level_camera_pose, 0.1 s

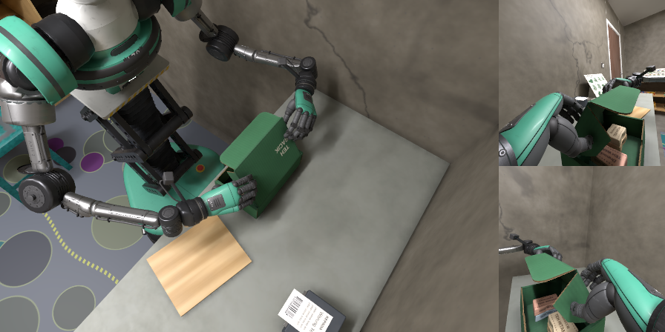R -15 802 385, 45 62 64, 83 -56 -3, 39, tips 15 20 125, 21 74 125, 4 73 126, -12 73 122, -28 75 109. L 116 804 555, -49 63 -60, -26 55 79, 37, tips 15 -21 124, 21 -74 126, 4 -72 125, -12 -73 121, -27 -75 109. Base. Camera 1755, 1 88 48, 100 -1 0
R496701346545562564583444497039t500500500i500500500m500500500r500500500l500500500 L529701389451563440474555579037t500500500i500500500m500500500r500500500l500500500 B500500500

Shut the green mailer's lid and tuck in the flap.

R494704348549566556576436509035t500502500i500497500m500499500r500499500l500500499 L527705390460567437488564576036t500499500i500502500r500501500l500501500
